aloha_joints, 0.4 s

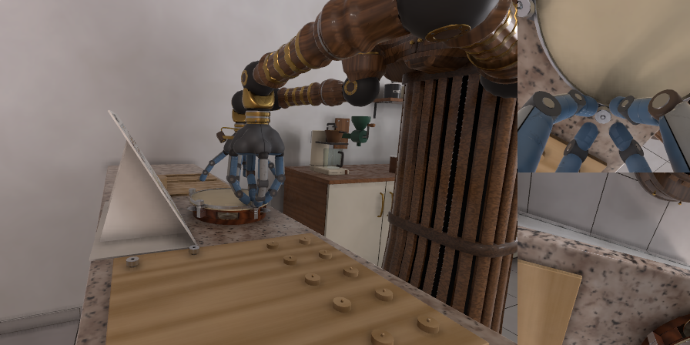R joints 77 88 -99 132 83 -83 -7, 497 -342 909, 2 3 -100, 45 89 4, 195, tips 0 -137 159, 138 0 162, 0 138 161, -138 0 162. L joints 24 94 -98 111 91 -82 168, 575 -23 941, 0 0 -100, -15 -99 0, 27, tips 0 23 179, 23 0 179, 0 -23 179, -23 0 179. Torso joints 281. Base. Camera 864 655 1121, -39 -91 -16, -92 39 3
[0.415, 1.642, -1.702, 1.929, 1.593, -1.424, 2.929, 0.14, 0.000, 0.023, 0.179, 0.023, 0.000, 0.179, 0.000, -0.023, 0.179, -0.023, 0.000, 0.179, 1.336, 1.537, -1.726, 2.301, 1.444, -1.441, -0.126, 1.00, 0.000, -0.137, 0.159, 0.138, 0.000, 0.162, 0.000, 0.138, 0.161, -0.138, 0.000, 0.162, 0.281, 0.000, 0.000, 0.000]

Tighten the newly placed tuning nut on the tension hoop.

[0.415, 1.645, -1.698, 1.927, 1.597, -1.427, 2.924, 0.06, 0.000, 0.016, 0.179, 0.015, 0.000, 0.179, 0.000, -0.014, 0.179, -0.015, 0.000, 0.179, 1.310, 1.547, -1.737, 2.294, 1.442, -1.462, -0.107, 1.00, 0.000, -0.138, 0.159, 0.139, 0.000, 0.162, -0.001, 0.132, 0.165, -0.138, 0.000, 0.162, 0.281, 0.000, 0.000, 0.000]
